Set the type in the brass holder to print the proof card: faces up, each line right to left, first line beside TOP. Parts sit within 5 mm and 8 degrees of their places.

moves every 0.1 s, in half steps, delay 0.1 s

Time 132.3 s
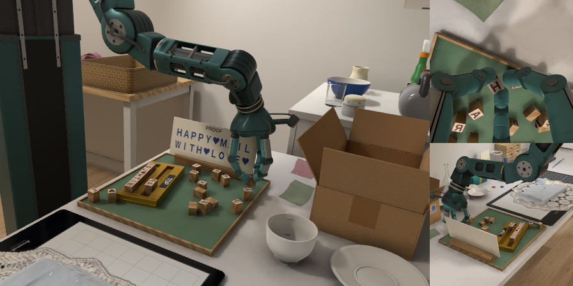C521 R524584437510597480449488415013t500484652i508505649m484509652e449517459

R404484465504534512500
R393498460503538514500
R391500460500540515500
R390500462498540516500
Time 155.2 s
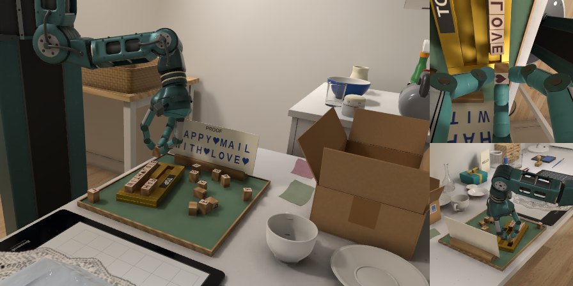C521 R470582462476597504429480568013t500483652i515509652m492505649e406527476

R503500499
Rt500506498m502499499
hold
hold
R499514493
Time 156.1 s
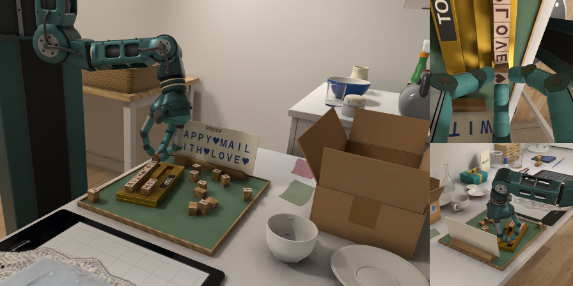C521 R470587460476597504429480567013t500483652i515509652m492505649e406527476

R503504499
R505502498499500497500
R504502500498500495500
R497504501496500483500
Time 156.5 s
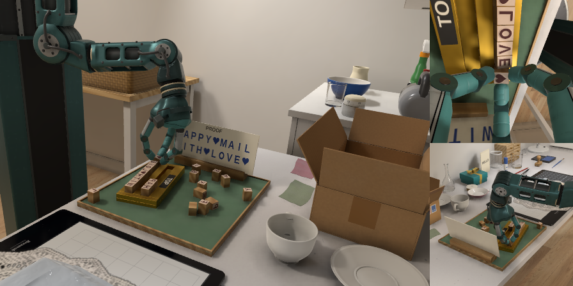C521 R470589459477597504429481567013t500483652i515509652m492505649e405527476

R490506503494500472500
R486508503493500469500
R488510502494500474500i494495498
R493508501496500483500
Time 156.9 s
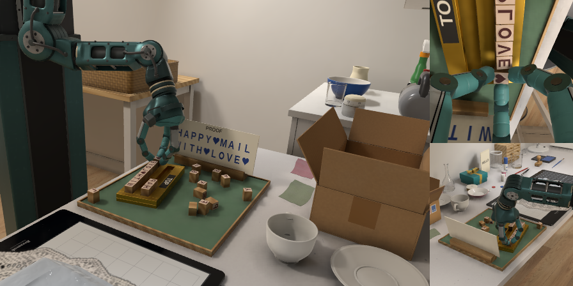C521 R469590460495600499427497568013t500483653i515509652m492505649e392525476

hold
Ri494495497m500499499
Rt500505498i494495497
Rt500504499i496496498
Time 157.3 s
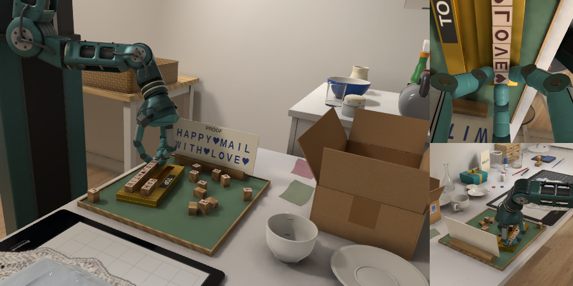C521 R469590460500600498427501568013t500483652i515509652m492505649e390525476

Rt500501499i498499499m501500500
Rt500499500i501500500m500500501
Rt500499500i501501500m499501501
R500502500500502500500t500498500i502501500m498501500
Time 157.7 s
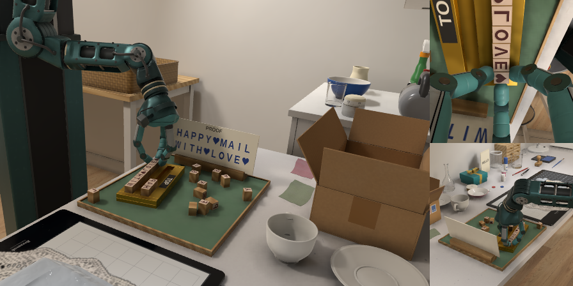C521 R469590460500600498427501568015t500482653i516509653m492505649e390525476

Rt500498500i502501500m497502500
Rt500497500i502501500
Rm496502501
Rm495503502
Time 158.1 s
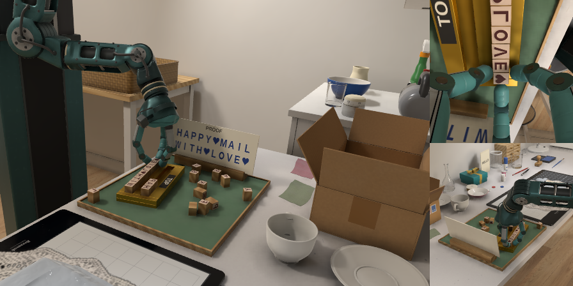C521 R469591460500600498427501568020t500479653i518511653m489506649e390525476

Rm494503503
Rm495503502
R500498500
R500494500m498501501
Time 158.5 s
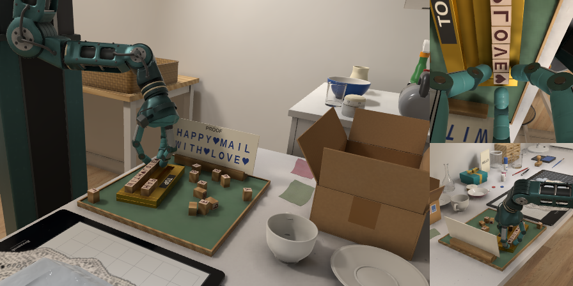C521 R469591460500600498427501568026t500478653i519511653m483510652e390525476

R500488500
R500478500
R504472495
R525482480502504501500
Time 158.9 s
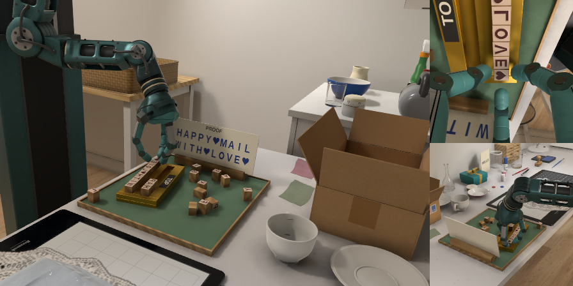C521 R469587460500600498427501568027t500478653i519511653m481511653e390525476

R552494463502510501500
R571500447502514501500
R583500441500516500500
R586500438500516500500
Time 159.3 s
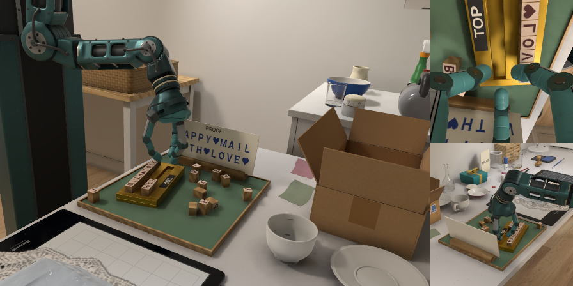C521 R480586451500600499433500574027t500478653i519511653m481511653e407527476

R581500440500516500500
R566500449501514498500
R548500461501510498500
R525502480
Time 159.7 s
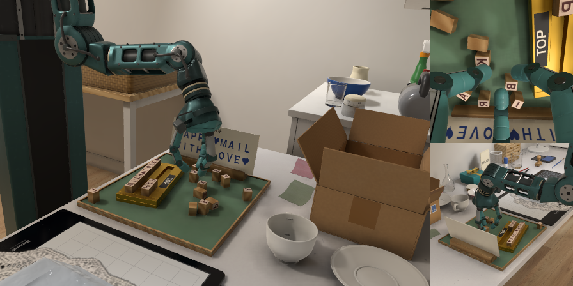C521 R496586439500600500441499581027t500478653i519511653m481511653e424527472

R509500495498502499500
hold
hold
hold
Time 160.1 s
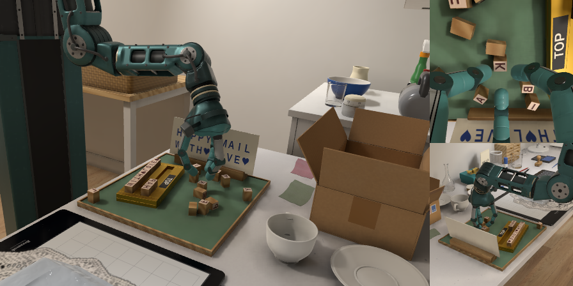C521 R498586438500600500442500582027t500478653i519511653m481511653e425526471

hold
R501514498
R503526497
R503528499
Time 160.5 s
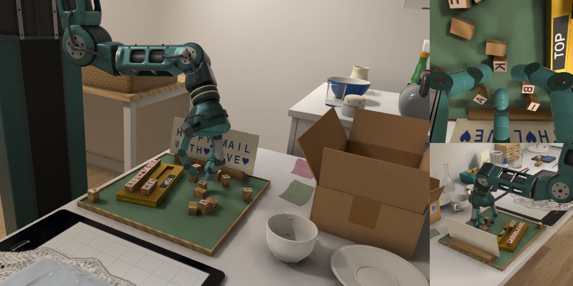C521 R499588438500600500442500582027t500478653i519511653m481511653e425526471

R500524500500498500500t500504500i497498500m503498500
R500516500t500506500i495497500m505497500
Rt500506500
R501500498t500501499i498499499m501499499
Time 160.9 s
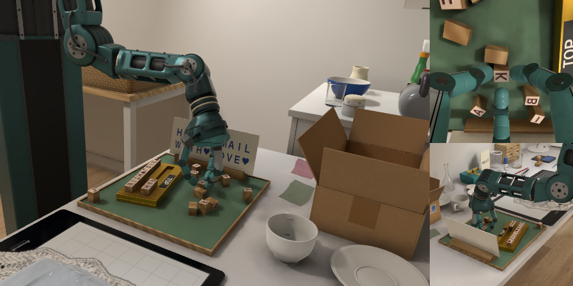C521 R499592437500600500442500581020t500482653i516509653m484509653e426526471

R499500497t500504497i494497496m504498497
R498492499t500506496i491495495m507496496
R499484502
R500488511500502500500
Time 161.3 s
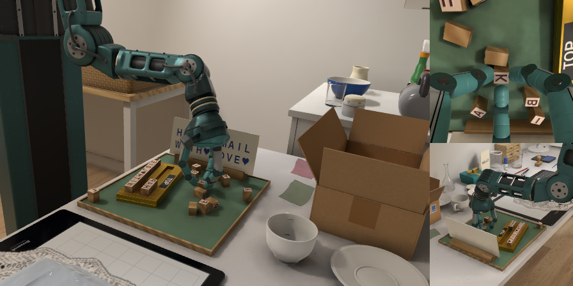C521 R499591437500600500442500581014t500483652i515509652m490506650e425526471

R499496519500504500500t500506498
R500500522500506500500
R500504522
R499510513500502500500
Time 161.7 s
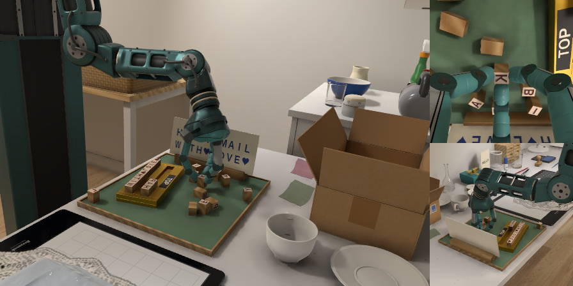C521 R499590441500600500444500583013t500483652i515509652m492505649e425527472

R500512506
R500510500
R501506498
hold
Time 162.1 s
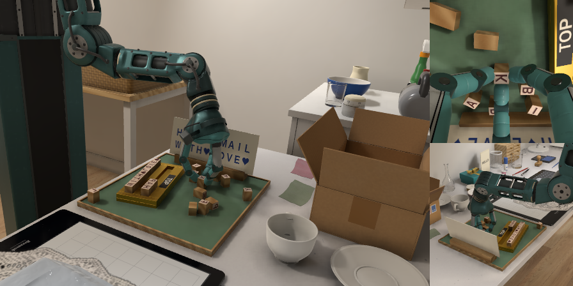C521 R499592442500600500445500583013t500483652i515509652m492505649e425527472

R500500500
hold
hold
Rt500503499i496498499
R500500500500502500500t500500499i499500500
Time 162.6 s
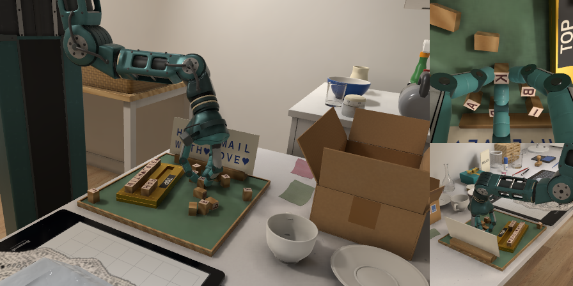C521 R499592442500600500445500583013t500483652i515509652m492505649e425527472

Rt500499500i501500500m499501500
Rt500498500i501501499m498501500
Rt500498500i502501499m497502500
R500500500500502500500t500498500i502501500
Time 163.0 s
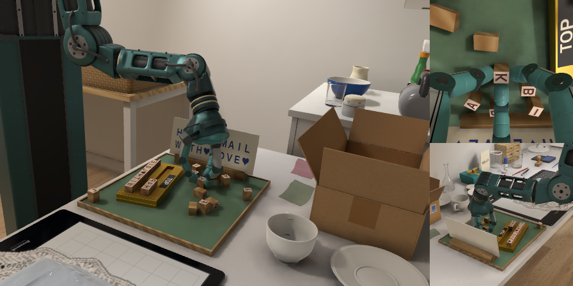C521 R499592442500600500445500584017t500480652i517510652m490506649e425526472

hold
Rm495503502
Rm494504503
Rt500499500m494504503
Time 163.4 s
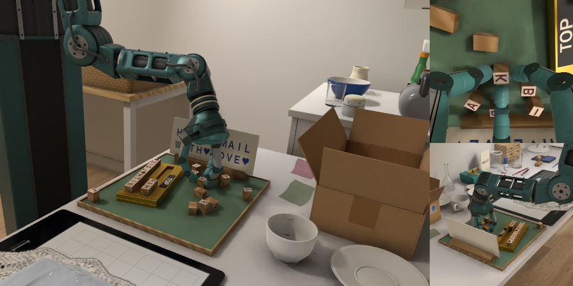C521 R499592442500600500446500584022t500479652i518510652m486508650e425526472

hold
R500494500m497501501
R500488500500498500500
R500478500
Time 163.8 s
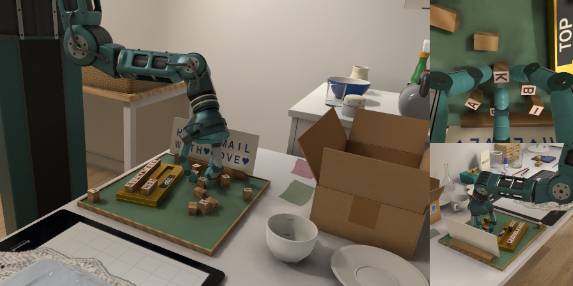C521 R499591442500600500446500584026t500478652i518510652m482510652e425527472

R499472497500504500500
R501476483500524500500t500503499i496498499m504498499
R504484465500546500500t500501500i500500501m501500500
R508492449502566501500t500503499i497498499m503498499
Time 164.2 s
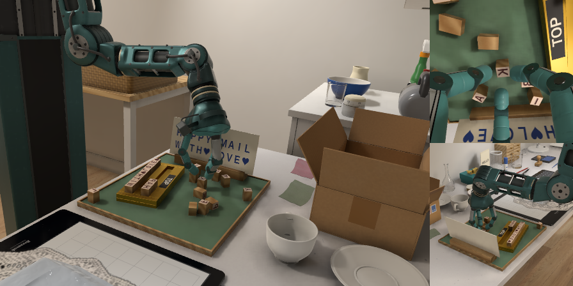C521 R499586438500600500461500592022t500480652i517510652m483510652e428526471

R510498439499580502500t500499501i501501501m499501501
R511500437499586502500
R509498437500586500500t500499501
R509498437500586500500
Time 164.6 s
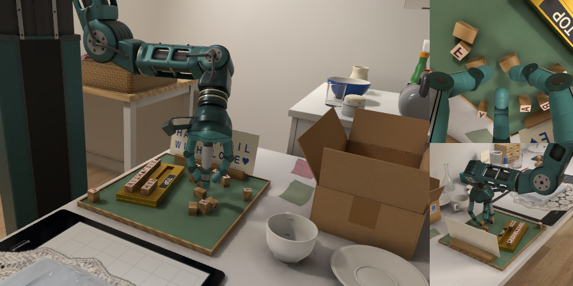C521 R501586425500600501521499598024t500479653i517510653m483510652e442521464

R508498438499584502500
R506498448497570501500
R505500461498552499500
R502500479500528500500
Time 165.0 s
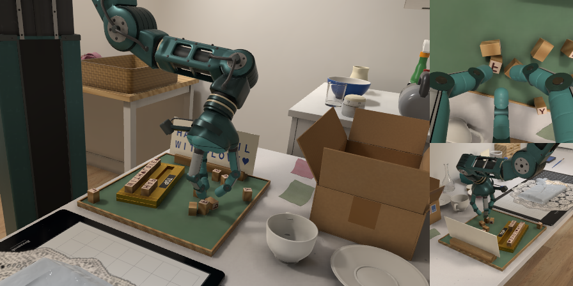C521 R502586414500600500567500574024t500479653i517510653m483510653e455513455

hold
hold
hold
R502500501500500500500
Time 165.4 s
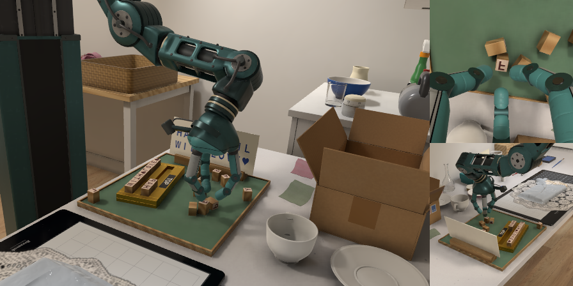C521 R502586413500600500570500572024t500479653i517510653m483510653e457511454

hold
R500508500
R500520500
R500526500500502500500
